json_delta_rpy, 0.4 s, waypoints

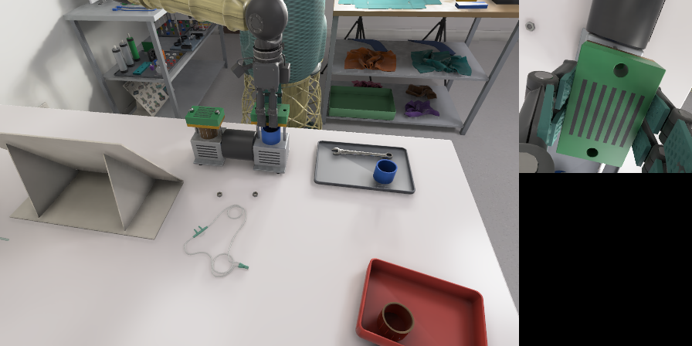R 758 32 169, 1 0 -100, -100 7 -1, 58. Base. Camera 1402 114 603, -69 -13 -71, -13 99 -5

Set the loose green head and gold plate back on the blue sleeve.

{"arm": {"position": {"x": 0.0, "y": 0.0, "z": -4.0}, "grip": 0.43}, "base": {"forward": -0.4, "left": 0.0, "turn_left": -0.1}}
